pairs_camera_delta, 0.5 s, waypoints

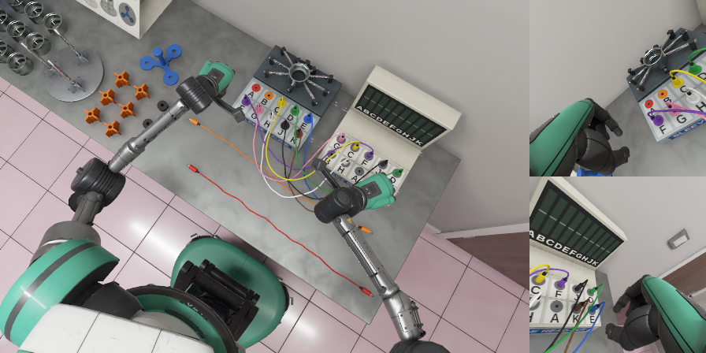R 279 36 892, 29 20 94, 85 -50 -16, 9, tips 15 30 125, 15 64 125, 6 43 74, -10 40 66, -21 39 60. L -117 -235 954, -15 11 98, -47 87 -16, 9, tips 15 -30 124, 15 -64 126, 6 -44 74, -10 -40 66, -22 -39 60. Base. Camera 1877, 0 -22 -98

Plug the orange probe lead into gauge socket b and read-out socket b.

R: position x=+9 y=+88 z=+53 rotation rx=-25.6 ry=+9.6 rz=-20.9 grip=-1 thumb thumb_x=-1 thumb_y=+0 thumb_z=+0 index index_x=-1 index_y=-1 index_z=+0 middle middle_x=+0 middle_y=+0 middle_z=+0 ring ring_x=+0 ring_y=+0 ring_z=+0 little little_x=+0 little_y=+0 little_z=+0 | L: position x=-86 y=+39 z=+60 rotation rx=+11.6 ry=-22.4 rz=+5.5 grip=-1 thumb thumb_x=+0 thumb_y=+0 thumb_z=+0 index index_x=+0 index_y=+0 index_z=-1 middle middle_x=+0 middle_y=+0 middle_z=+0 ring ring_x=+0 ring_y=+0 ring_z=+0 little little_x=+0 little_y=+0 little_z=+0 | base forward=+0 left=+0 turn_left=+0.0
